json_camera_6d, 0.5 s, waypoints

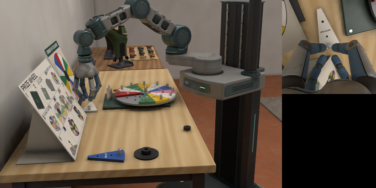R -238 11 1579, 3 95 30, 54 24 -81, 25, tips 0 -22 158, 23 0 157, 0 22 157, -22 0 157. Base. Camera 552, -3 -95 -30
{"arm": {"position": [-0.238, 0.011, 1.579], "rotation": [0.843, -0.188, 0.504, 0.537, 0.236, -0.810], "gripper": 0.025, "thumb": [0.000, -0.022, 0.158], "index": [0.023, 0.000, 0.157], "middle": [0.000, 0.022, 0.157], "ring": [-0.022, 0.000, 0.157]}, "base": [0.000, 0.000, 0.000]}

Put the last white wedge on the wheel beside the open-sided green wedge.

{"arm": {"position": [-0.237, 0.052, 1.592], "rotation": [0.843, -0.187, 0.505, 0.538, 0.236, -0.810], "gripper": 0.025, "thumb": [0.000, -0.022, 0.158], "index": [0.023, 0.000, 0.157], "middle": [0.000, 0.023, 0.157], "ring": [-0.022, 0.000, 0.158]}, "base": [0.000, 0.000, 0.000]}
